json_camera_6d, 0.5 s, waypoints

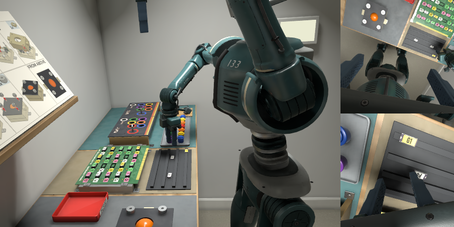R 6 122 1296, 6 94 33, 46 27 -85, 43. L -71 -236 794, 7 94 34, -7 -34 94, 110. Base. Camera 1482, -7 -94 -34
{"right": {"position": [0.006, 0.122, 1.296], "rotation": [0.886, -0.201, 0.418, 0.460, 0.271, -0.845], "gripper": 0.043}, "left": {"position": [-0.071, -0.236, 0.794], "rotation": [-0.995, 0.087, -0.046, -0.073, -0.336, 0.939], "gripper": 0.110}, "base": [0.000, 0.000, 0.000]}

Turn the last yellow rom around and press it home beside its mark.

{"right": {"position": [0.069, 0.138, 1.297], "rotation": [0.996, -0.034, -0.087, -0.071, 0.335, -0.939], "gripper": 0.043}, "left": {"position": [-0.071, -0.236, 0.794], "rotation": [-0.995, 0.086, -0.047, -0.073, -0.335, 0.939], "gripper": 0.110}, "base": [0.000, 0.000, 0.000]}
